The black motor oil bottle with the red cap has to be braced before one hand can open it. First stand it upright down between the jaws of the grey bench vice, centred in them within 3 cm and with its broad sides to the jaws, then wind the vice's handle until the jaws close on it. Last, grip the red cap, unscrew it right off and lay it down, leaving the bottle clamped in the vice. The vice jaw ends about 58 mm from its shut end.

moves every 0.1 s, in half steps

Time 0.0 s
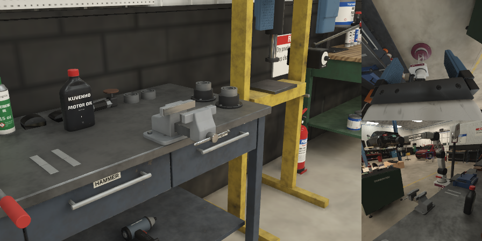C520 R543516392500600500568500427094e410453311

hold
R487504513502500498500
R467510531
R448518552504500494500
R432524567507498493500
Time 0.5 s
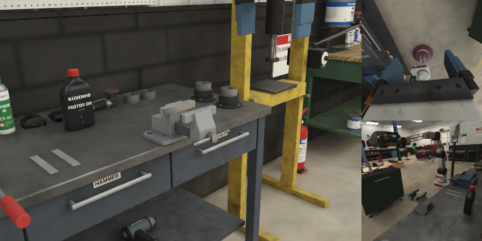C520 R537518398502600502568500427094e406453311

R424524574509498493500
R424524578509500493500
R424526578509500493500
R422526578509498493500
R422526578507498493500
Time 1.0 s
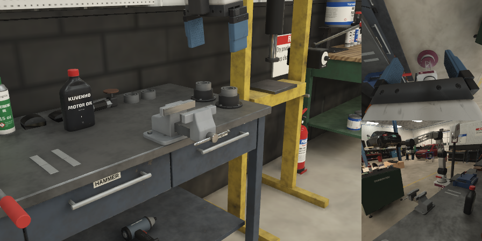C520 R514526421510599510569500428094e396451312

R422526578509500493500
R422524576509500493500
R424526576509500493500
R424526578509498493500
R422526578509498493500
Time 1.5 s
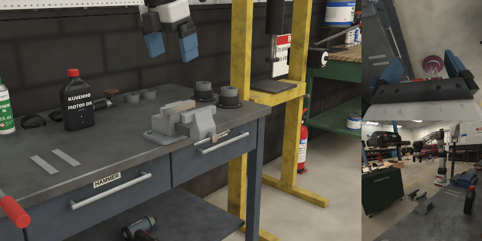C520 R493533442517597517569500428094e389451314

R422526576509500493500
R424524576509500493500
R424526578509498493500
R422526578509498493500
R422526576509498493500
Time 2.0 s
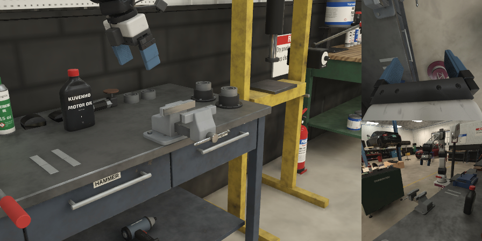C520 R472540463524594524570500428094e385452319

R422526576509498493500
R424526578509500493500
R424524578509500493500
R422524576509498493500
R422526576507498493500
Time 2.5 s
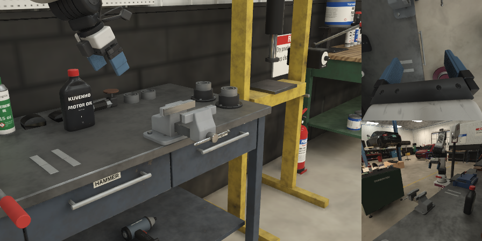C520 R453546482530590531570501429094e382454328

R424526578507498493500
R424526578509498493500
R422524576509500491500
R422526576509500491500
R422526578509498493500
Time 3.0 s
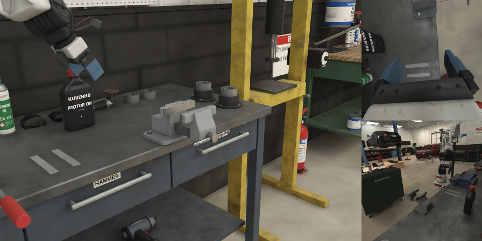C520 R429554505537585537571500430094e378458341

R424526578509498493500
R422526576509498493500
R422524576509498493500
R422524576509500493500
R424524576509500493500
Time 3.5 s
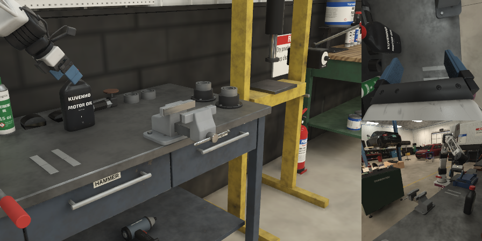C520 R408560526543579544571500430094e372465356

R422526578509498493500
R422526578509498493500
R424526576509498493500
R424524576509498493500
R433520565507500493500
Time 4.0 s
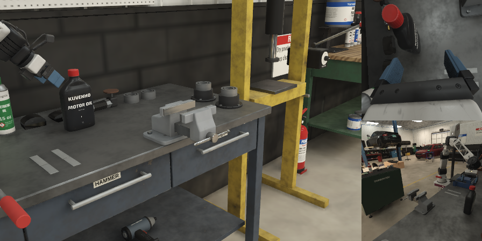C520 R387567546547573550572500431094e364475373

R450516550504500494500
R470510530504500496500
R487504513
hold
hold
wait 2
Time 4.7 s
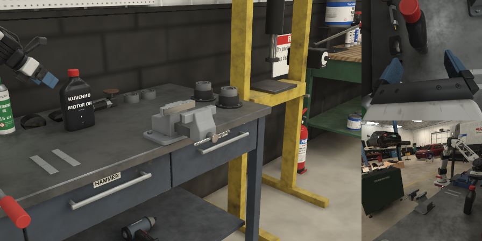C520 R382569552549571551572500431094e361480379

hold
R502500498
Re502492502
hold
hold
hold
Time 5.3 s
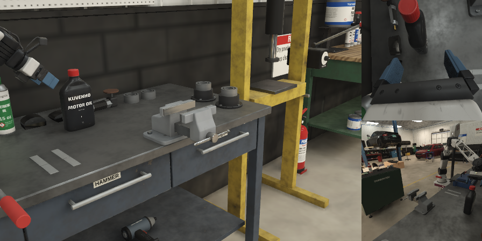C520 R382569552549571551572500431094e361479380

R509514519500504500500
R517530539500508500500
R528548550500508500500
R534552551500506500500
R539556543
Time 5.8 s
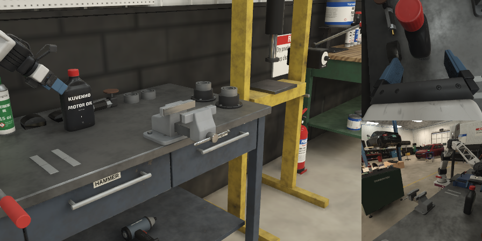C520 R388578561552571548568500427094e363487391

R539552537500500500460
R534544531500500500460
R524534524500500500460
R513518513
R506506504502500500460
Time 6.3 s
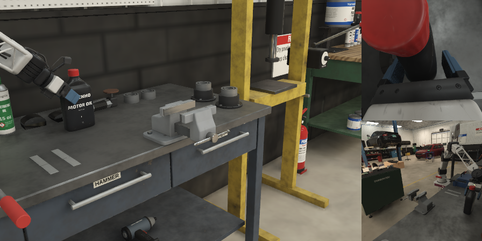C520 R395588568552571548568500427084e366495399

R502498500502500500460
R500500498500500500460
R500500498500500500490
R500500500500500500490
R500500500500500500490
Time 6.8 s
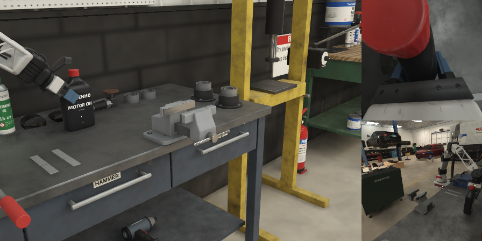C520 R395588569552571548568500427057e366495399

hold
hold
hold
hold
hold
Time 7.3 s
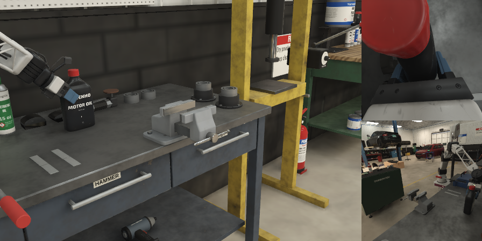C520 R395588569552571548568500427057e366495399

R500476500
R500448498
R506412498
R510396495
R525394490
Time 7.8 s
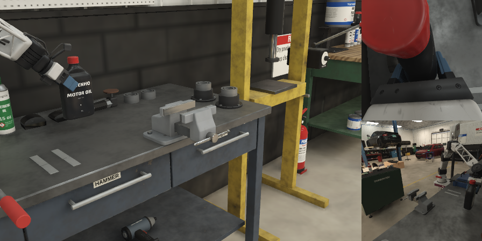C520 R396576568551571548568500427057e367490395

R541404485
R562424479
R574434474
R587454469
R591470467
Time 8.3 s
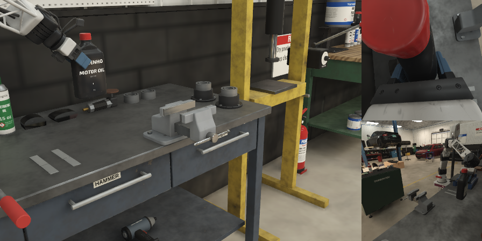C520 R414555562551571548568500427057e373483386

R595476465
R593482465
R595486465500500496500
R595484465
R595484465
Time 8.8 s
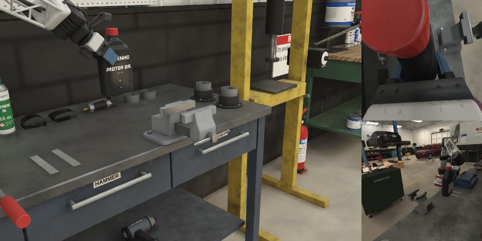C520 R440551553552571548568499427057e383479380

R595484465502500500500
R595486463
R589484467
R570488474
R550490480
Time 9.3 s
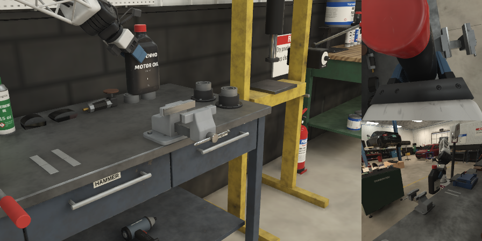C520 R463548545551571548568500427057e392477375

R525492490
R508494497
hold
hold
hold
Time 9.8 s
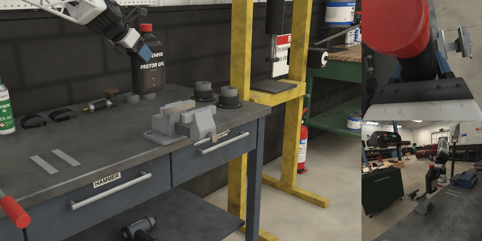C520 R467548543552571548568500427057e393477374

R500496500
R498496500
hold
R498494500
hold
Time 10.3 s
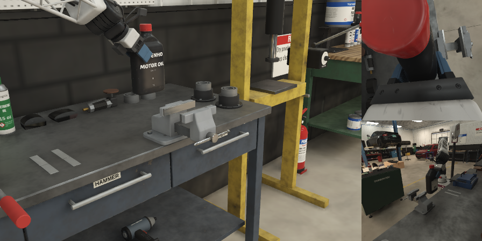C520 R467548543552571548568500427057e393477374

hold
hold
R523496488
R548496476
R567496465
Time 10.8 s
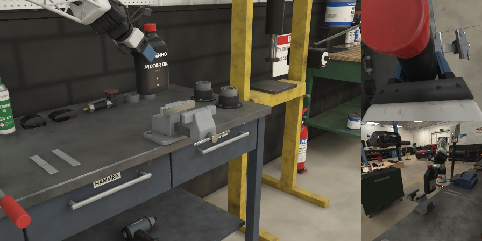C520 R472548541551571548568500427057e395476373

R573496460
R580496458
R579498460
R577504460
R571512462
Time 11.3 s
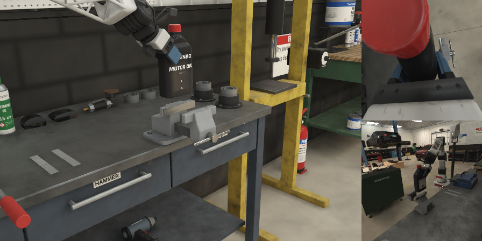C520 R493548530551571548568500427057e403475368

R548536474
R525556486
R508568495
R502564496
R498560498
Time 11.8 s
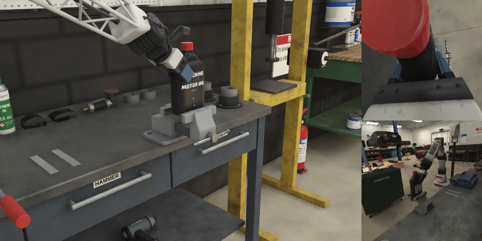C520 R500563527552571548568500427057e407479370

R500546500
R500536500
R500528498
R498512498
hold
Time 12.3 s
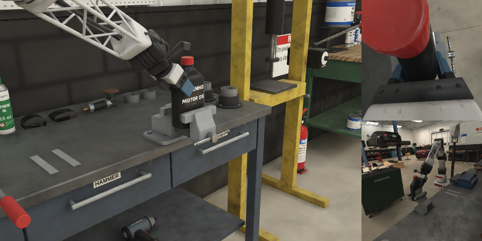C520 R500573527552570548568500427057e408481372

hold
hold
R500504502500502500531
hold
R500504500500500500500
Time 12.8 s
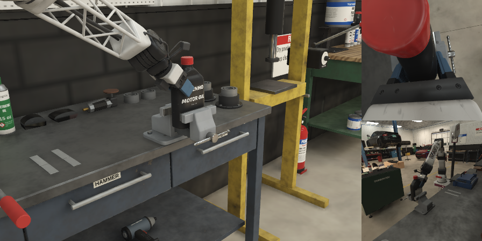C520 R500573527552571548568500426058e408481372

hold
hold
hold
hold
hold
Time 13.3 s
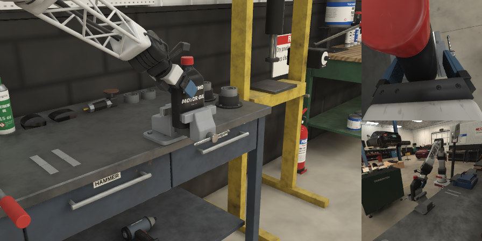C520 R500573527552570548568500427088e408481372

R481490484
R461480465
R444466447e462450447
R439468439500498504500
R458476444503494512500
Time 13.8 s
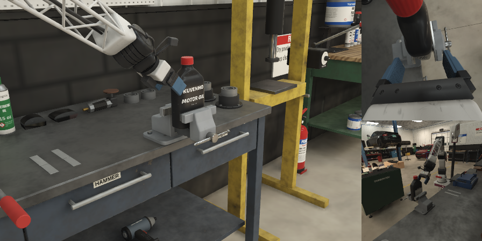C520 R489567516551571549568501427088e401472362

R486494453506492521500
R503506462508490525500
R512508471508490523500
R518510477508490523500
R520510480508488523500
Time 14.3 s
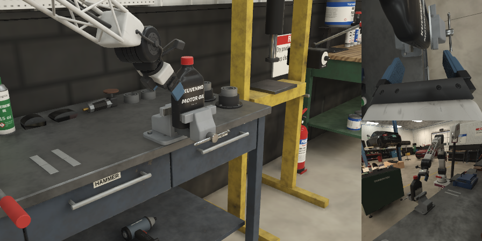C520 R489568507532575557572520434088e403467353

R522510482508488523500
R522512480508490525460
R524512480510488527460
R528514478512486531460
R530520480513484533500
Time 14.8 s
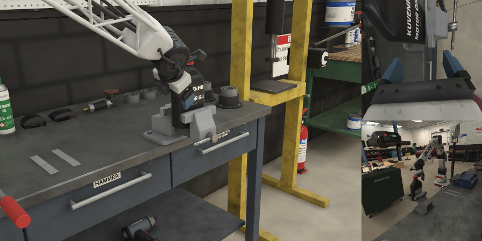C520 R496571501507575566571542444084e411469351

R531518484513484533460
R531520488513484533460
R533520493513486533460
R535526495511486533460
R534524497512484531464
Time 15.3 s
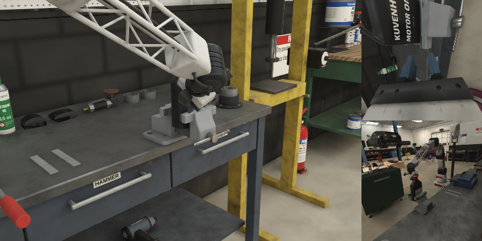C520 R504577498476564573561569460022e424478354

R532526499512484531500
R534524499511486533500
R534524499513486533500
R536524497513484533500
R536524499511484533500
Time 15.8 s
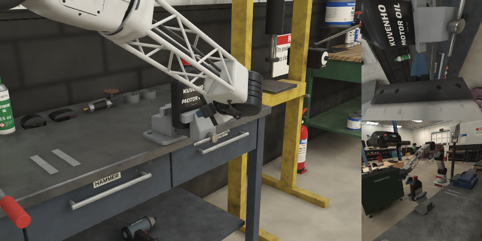C520 R513583498449544574542588476000e441491361

R536522499512486531500
R530518498510488527500
R520516500506492521500
R512510501505496510500
hold
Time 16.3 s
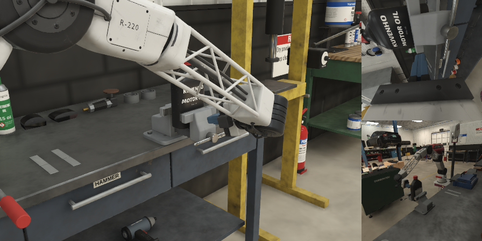C520 R520587498435527571524596486000e452502367

hold
R500500500
hold
R504504522
R510512551
R518520578
